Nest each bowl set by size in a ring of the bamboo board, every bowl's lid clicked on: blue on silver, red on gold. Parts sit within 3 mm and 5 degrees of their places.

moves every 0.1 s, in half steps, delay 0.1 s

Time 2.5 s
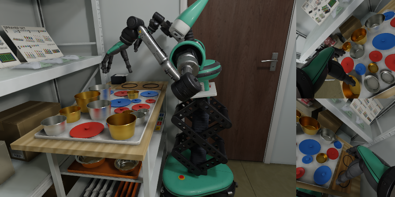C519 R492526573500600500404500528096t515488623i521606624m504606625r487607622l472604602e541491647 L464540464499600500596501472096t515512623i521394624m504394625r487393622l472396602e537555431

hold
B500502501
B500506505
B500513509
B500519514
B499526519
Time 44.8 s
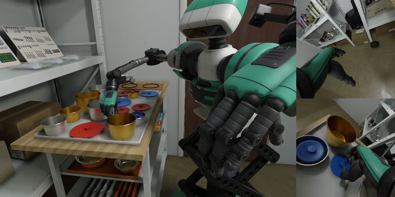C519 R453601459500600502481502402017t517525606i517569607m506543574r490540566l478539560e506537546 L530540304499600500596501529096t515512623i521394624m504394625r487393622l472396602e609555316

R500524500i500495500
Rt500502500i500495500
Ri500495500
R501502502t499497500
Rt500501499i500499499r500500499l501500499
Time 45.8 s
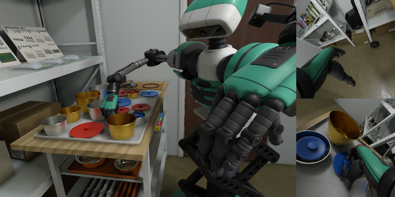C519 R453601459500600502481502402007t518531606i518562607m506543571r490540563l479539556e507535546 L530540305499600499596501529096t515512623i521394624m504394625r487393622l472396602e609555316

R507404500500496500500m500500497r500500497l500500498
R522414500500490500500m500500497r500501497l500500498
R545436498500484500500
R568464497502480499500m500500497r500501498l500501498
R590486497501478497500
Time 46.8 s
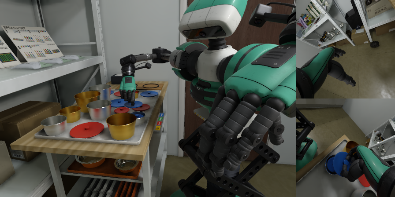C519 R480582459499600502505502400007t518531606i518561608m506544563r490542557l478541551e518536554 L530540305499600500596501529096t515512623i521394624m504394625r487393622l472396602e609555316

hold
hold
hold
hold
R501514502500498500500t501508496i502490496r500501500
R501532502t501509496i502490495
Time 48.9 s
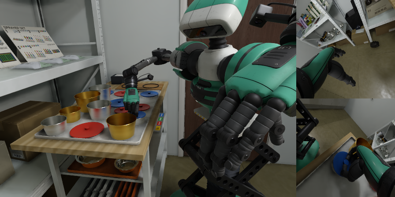C519 R481595459500600501507501400007t518531606i518562607m506545563r490543556l478542551e518537553 L530540304499600500596501529096t515512623i521394624m504394625r487393622l472396602e609555316

R500416500503502501500
R497414499503508501500
R489420498503516501500
R471436496500524500500
R451454492500528500500
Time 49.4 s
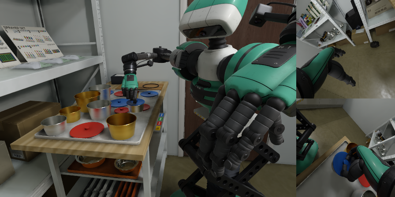C519 R479575458499600503499503400007t518531606i518561608m506545563r490543556l478542551e517534553 L530540304499600500596501529096t515512623i521394624m504394625r487393622l472396602e609555316

R432474488503532501500
R416488487503538501500e460480477
R408496485501540502500e460476474
R406500487501540502500
R408500485501540502500
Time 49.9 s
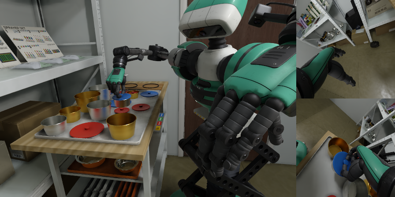C519 R460570455501600504469504405007t518531606i518561608m506545563r490543556l478542551e508529547 L530540304499600499596501529096t515512623i521394624m504394625r487393622l472396602e609555316

R408502485501540502500
R408500485501540502500
R406502487501540502500
R406502487501540502500
R409502487502540503500e462480451
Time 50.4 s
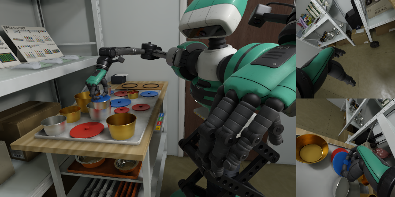C519 R436570452504600503438505422007t518531606i518561608m506545563r490543556l478542551e497526536 L530540304499600499596501529096t515512623i521394624m504394625r487393622l472396602e609555316

R409502487502540503500
R406502487502540503500
R406506487501540502500
R406506487501540502500
R406506487501540502500e466490422
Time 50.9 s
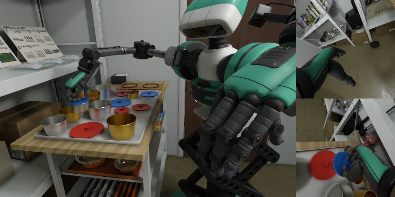C519 R413571448506600503415506448007t518531606i518561608m506545563r490543556l478542551e487523520 L530540304499600499596501529096t515512623i521394624m504394625r487393622l472396602e609555316

R409508487501540502500
R412508488502538503500
R419514488502536503500t500508496i502489494
R437518490501528502500
R459518494501520502500
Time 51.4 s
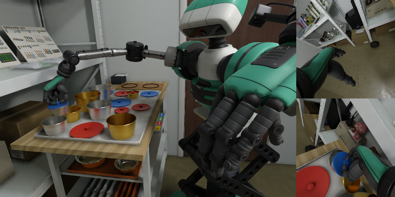C519 R391574445507600501403507478007t518531606i518561608m506545563r490543556l478542551e480525498 L530540304499600499596501529096t515512623i521394624m504394625r487393622l472396602e609555316

R480512499
hold
R499500503499502503500
hold
hold
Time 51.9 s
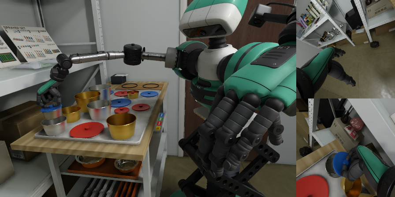C519 R387577444507600501401507485007t518531606i518561608m506545563r490543556l478542551e479526494 L530540305499600500596501529096t515512623i521394624m504394625r487393622l472396602e609555316

hold
R499514498
R499534498
R499552498
R498560501
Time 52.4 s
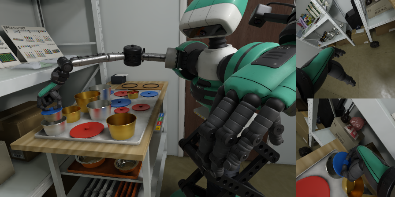C519 R387583444506600501401507485007t518531606i518561608m506545563r490543556l478542551e479529494 L530540304499600500596501529096t515512623i521394624m504394625r487393622l472396602e609555316

R500556500
R500546500e498516497
R500532500e498510497
R501522502e500504500
R503510501e497502499
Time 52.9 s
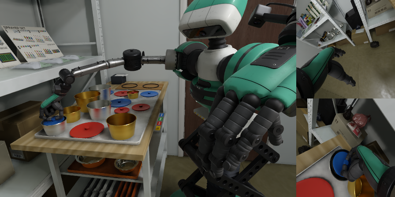C519 R387594444507600501401507485007t518531606i518561608m506545563r490543556l478542551e479533493 L530540304499600500596501529096t515512623i521394624m504394625r487393622l472396602e609555316

R501502502
hold
hold
hold
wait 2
R503500501
